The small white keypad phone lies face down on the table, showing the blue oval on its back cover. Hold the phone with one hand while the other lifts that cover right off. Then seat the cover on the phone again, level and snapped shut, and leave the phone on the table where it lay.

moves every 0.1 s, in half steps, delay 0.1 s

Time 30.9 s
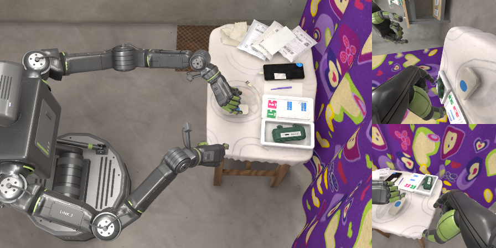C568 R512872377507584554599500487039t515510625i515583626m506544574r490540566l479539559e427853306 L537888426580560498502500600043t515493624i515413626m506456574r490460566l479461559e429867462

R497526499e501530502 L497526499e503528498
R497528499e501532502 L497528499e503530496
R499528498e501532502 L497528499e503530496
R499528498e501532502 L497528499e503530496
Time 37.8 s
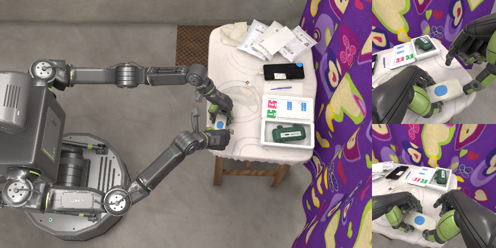C568 R519894402507584554599500488039t515510625i515583626m506544574r490540566l479539559e431865332 L520905414494589454401500513025t515480624i516426625m506455563r490457556l478458550e428886454

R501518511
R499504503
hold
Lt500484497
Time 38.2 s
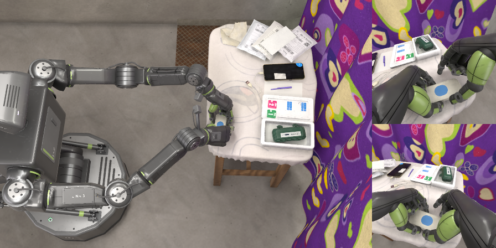C568 R519897405507584554599500488039t515510625i515583626m506544574r490540566l479539559e431866334 L520905414494588453401500512025t515480624i516426625m506455563r490457556l478458550e428886454

hold
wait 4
R496506489 L498496497t500492499i500508499
R495516480 L499494498t501500500i500501500
R497520483500502500500 L497494499t500502500i500498500
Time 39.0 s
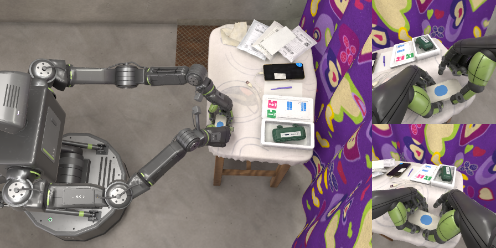C568 R519899403507584554599500487039t515510625i515583626m506544574r490540566l479539559e431868332 L520905414494588454401500512026t514481624i516425626m506455563r490457556l478458550e429886454

R496520493 L496494497t501504500i501496500
R496520497 L493494492t500504500i500496500
R496520497 L491494489500502500500i500497500
R497518499 L492502491t500503500m500501505r500502503l500501503
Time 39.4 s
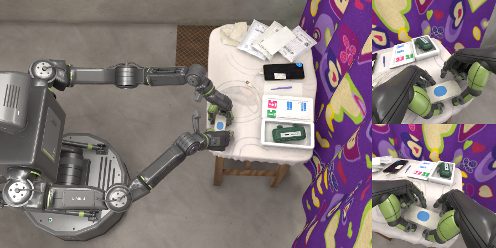C568 R519904402507584554599500487039t515510625i515583626m506544574r490540566l479539559e431870331 L519904412494588454401500513032t515485624i516421626m506455563r490457556l478458550e428886454

R499514498 L495508496m500502507r500503504
Lt500501500m500500506
Li499500500m500500503r500501503l500500502
hold
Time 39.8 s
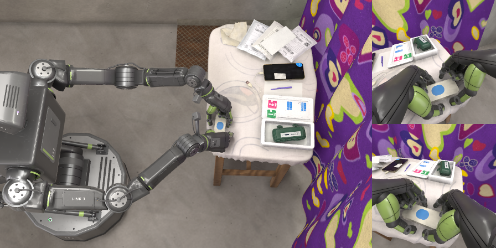C568 R519905402507584554599500487039t516509625i515583626m506544574r490540566l479539559e430871331 L519905412494588454401500513033t515486624i516420626m506456569r490460560l478459554e428887454

Rt498501500 Lm500500501
Rt498502499 Lr500499501l501500501
L499506498
L499510498t499501500
Rt497502500 L497512499r500500501l500501501
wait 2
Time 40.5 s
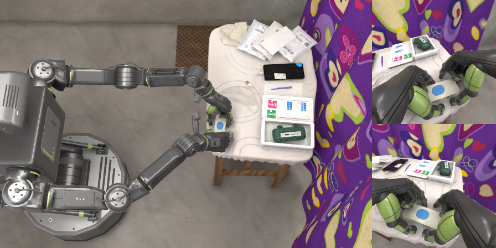C568 R519905402507584554599500487038t516510624i515584625m506544574r490540566l479539559e430871331 L519905412494588453401500513033t516486624i515420626m506456570r490459563l478460556e428887454

L497502499
L497496499
Rt497502500 L499494498
Lt499501500i501501499
R497506499 Li501500500
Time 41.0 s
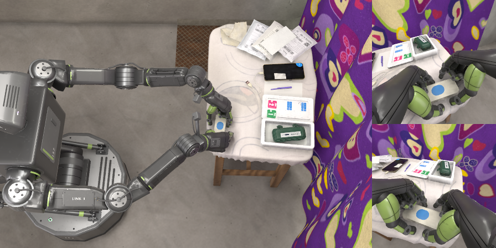C568 R519905402507583555599500487039t516510624i515583625m506544574r490540566l479539559e430871331 L519905412493588454401500513034t515487624i515420626m506456570r490459563l478460556e428887454

Rt497502500 Lt501500500
Lt500495500i499505500m500500504r500501504l501501504
Rt496502500 Li499505500
Lt500495500r500500503
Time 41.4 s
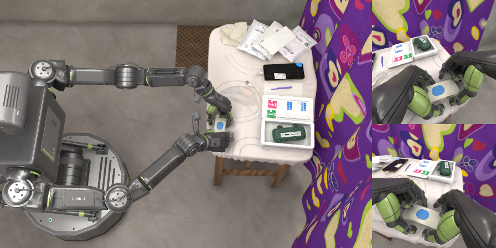C568 R519905402507583555599500487039t516510624i515583625m506544574r490540566l479539559e430871331 L519904412494588454401500513029t515484624i515423625m506456573r490460566l479461559e428887454

Ri501499499 Lt500496500i500498500
Lt500496500i500497500
Rt496502500 Lt500501500
Ri500501500 Lt501482496i502521496m500500499r500500498l500499499
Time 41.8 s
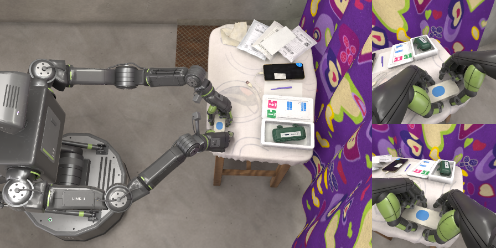C568 R519905402507583555599500487038t515510624i516582625m506544574r490540566l479539559e430871331 L519904412494588454401500513027t515481624i515421625m506456574r490460566l479461560e428887454

Rt496502500i499501501 Lt504464488i505540487m500500497r500500497l501500497
Lt506451477i508550476
Lm500500497r500500497l501500497
Lt507450476i504549475m500500497r500500497l501500497
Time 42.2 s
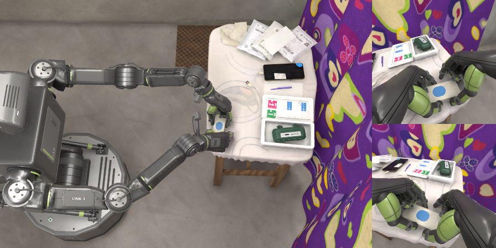C568 R519905402507583555599500487038t515510624i515583625m506544574r490540566l479539559e430871331 L519904412494588454401500513022t513477623i517425625m506456571r490460563l479461557e428887454

Lt508453476i507551474m500500497
Rt495502500 Lt508455478m500500497r500500497l500500498
Lt507458479i509555473m500500497l500500498
hold
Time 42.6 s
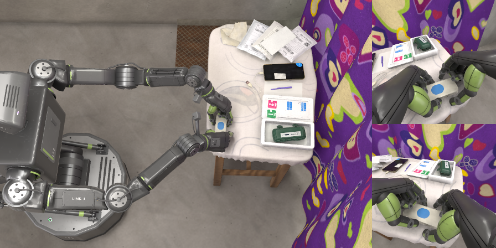C568 R519905402507583555599500487038t515510625i515583626m506544574r490540566l479539559e430871331 L519904412494588454401500513020t515473623i515421624m506456567r490460560l479461554e428887454

Lm500500497r500499497l500499498
L498496501
L498494501m500500497
L499492498
